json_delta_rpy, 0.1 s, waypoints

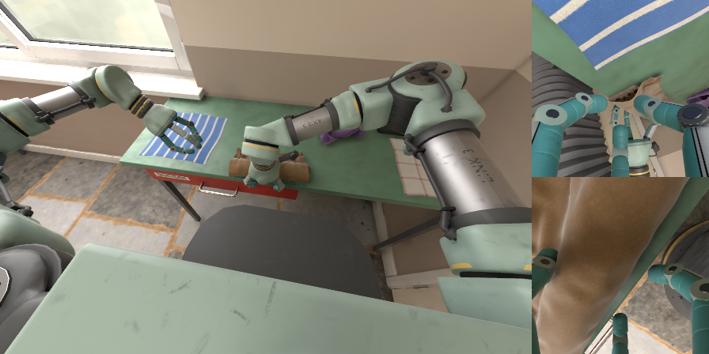R 416 70 742, 24 0 -97, -97 -2 -24, 89, tips 0 -75 147, 36 20 147, -36 21 147. L 455 309 826, 1 -64 -77, 100 1 0, 33, tips 0 25 146, 21 -12 147, -21 -12 147. Base. Head 10 56. Camera 95 15 1243, 55 9 -83, 17 -99 0

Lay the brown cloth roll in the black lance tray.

{"right": {"position": {"x": -1.2, "y": -0.1, "z": -3.0}, "rotation": {"roll": -0.1, "pitch": -1.9, "yaw": 0.5}, "thumb": {"thumb_x": 0.0, "thumb_y": 1.0, "thumb_z": 0.0}, "index": {"index_x": 0.5, "index_y": 0.2, "index_z": -0.1}, "middle": {"middle_x": -0.1, "middle_y": 0.4, "middle_z": -0.1}}, "left": {"position": {"x": -0.8, "y": 0.8, "z": -0.4}, "thumb": {"thumb_x": 0.0, "thumb_y": 0.8, "thumb_z": 0.3}, "index": {"index_x": 0.5, "index_y": -0.4, "index_z": 0.1}, "middle": {"middle_x": -0.7, "middle_y": -0.5, "middle_z": 0.1}}, "head": {"pan": -0.3, "tilt": -0.1}}
